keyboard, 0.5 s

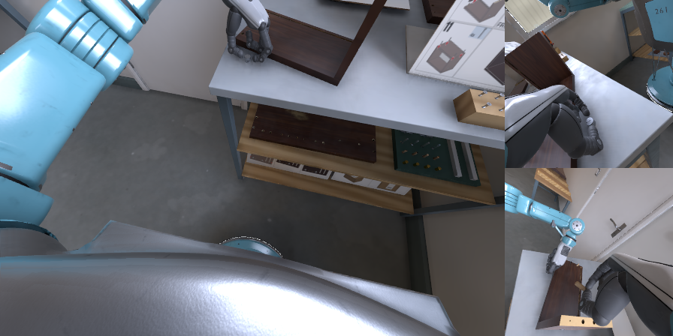R 162 54 348, 0 100 0, -55 0 83, 0, tips 17 36 106, 19 53 108, 7 45 64. L -10 291 397, -6 98 -18, -94 0 33, 13, tips 17 -27 106, 18 -66 108, 7 -44 68. Base. Head 12 69. Camera 1072, 0 93 36, 100 0 0

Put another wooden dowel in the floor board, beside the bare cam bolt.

L> r9 x1 index -1 0 0 middle 0 1 5
